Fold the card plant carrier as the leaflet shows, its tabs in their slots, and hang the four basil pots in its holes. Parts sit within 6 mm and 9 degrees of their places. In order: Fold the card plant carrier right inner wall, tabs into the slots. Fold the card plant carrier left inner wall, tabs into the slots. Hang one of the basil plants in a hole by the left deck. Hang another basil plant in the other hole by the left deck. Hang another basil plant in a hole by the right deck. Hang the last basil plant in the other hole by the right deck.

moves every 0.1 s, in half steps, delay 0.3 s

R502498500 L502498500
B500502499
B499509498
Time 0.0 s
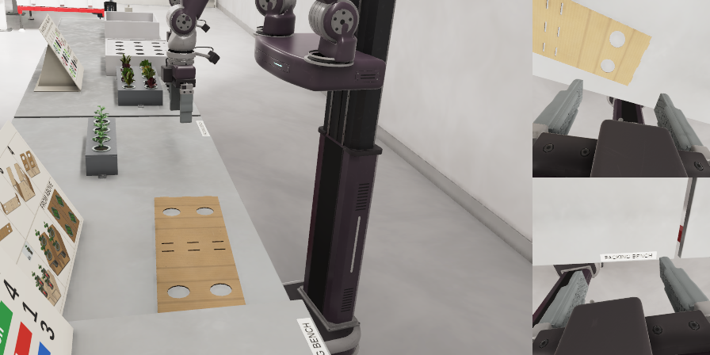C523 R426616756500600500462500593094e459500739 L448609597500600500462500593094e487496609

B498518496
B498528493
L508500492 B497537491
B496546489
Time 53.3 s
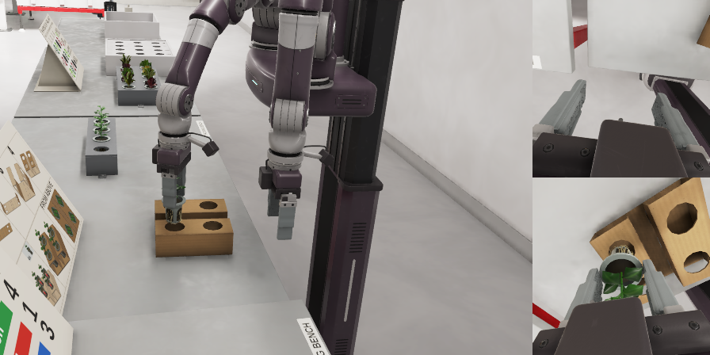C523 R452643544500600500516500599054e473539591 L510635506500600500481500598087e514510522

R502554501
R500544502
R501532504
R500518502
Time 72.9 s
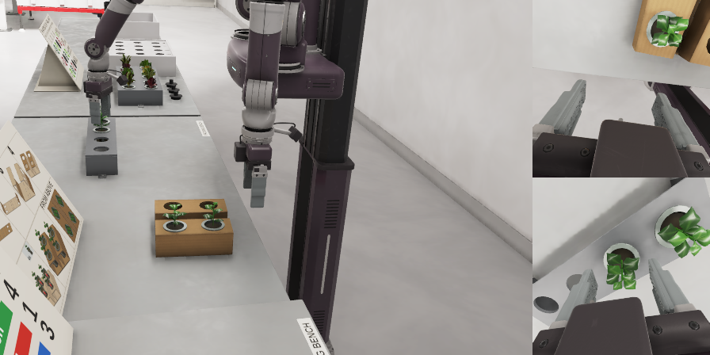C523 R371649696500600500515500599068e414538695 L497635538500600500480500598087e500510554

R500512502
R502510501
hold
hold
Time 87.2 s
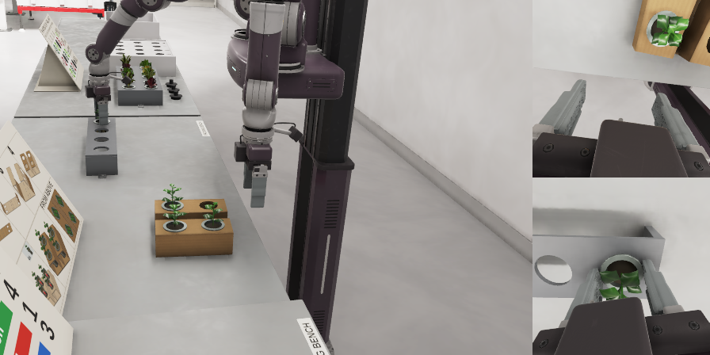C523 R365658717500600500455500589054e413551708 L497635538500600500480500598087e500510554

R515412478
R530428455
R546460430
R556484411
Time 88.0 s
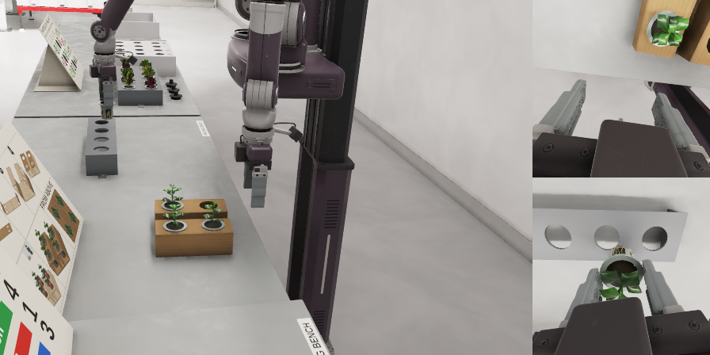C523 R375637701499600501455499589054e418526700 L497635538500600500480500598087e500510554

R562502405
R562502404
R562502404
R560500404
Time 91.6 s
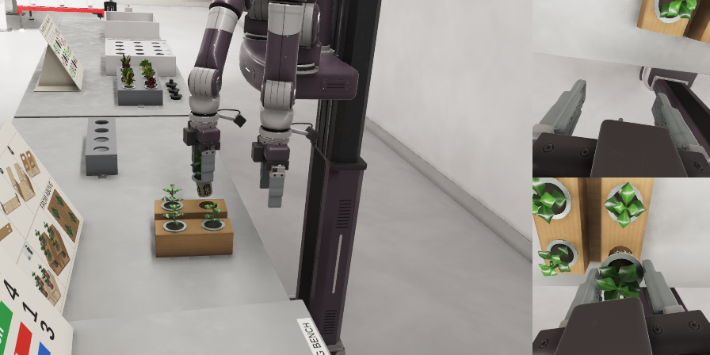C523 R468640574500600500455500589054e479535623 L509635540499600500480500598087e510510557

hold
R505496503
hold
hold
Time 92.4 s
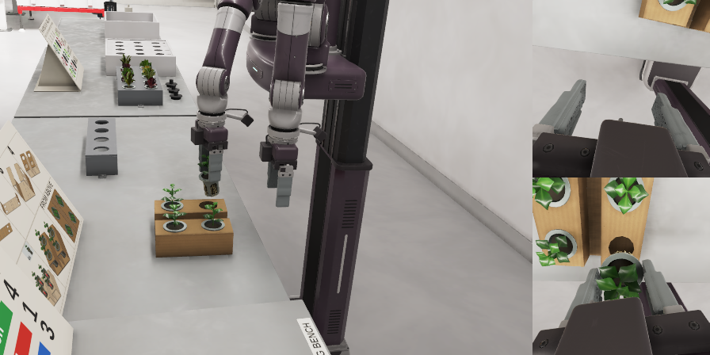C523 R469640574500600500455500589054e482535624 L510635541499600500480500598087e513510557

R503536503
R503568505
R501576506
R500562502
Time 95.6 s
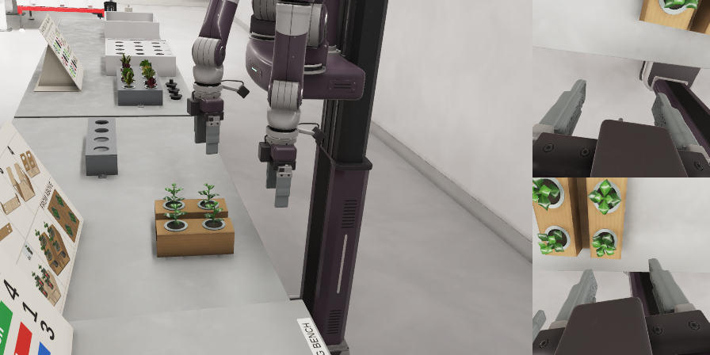C523 R466625583500600500455500589068e481519631 L510635541500600500480500598087e513510557

hold
hold
hold
hold
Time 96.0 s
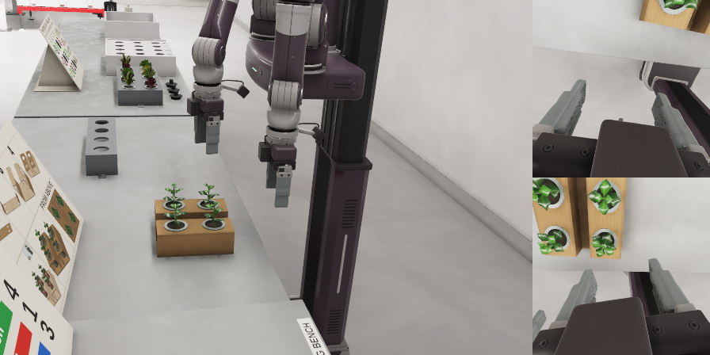C523 R466625583500600500455500589068e481519631 L510635541500600500480500598087e513510557

hold
hold
hold
hold
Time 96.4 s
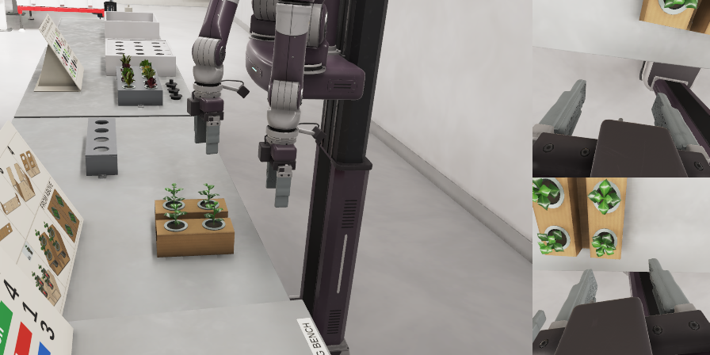C523 R466625583500600500455500589068e481519631 L510635541500600500480500598087e513510557

done
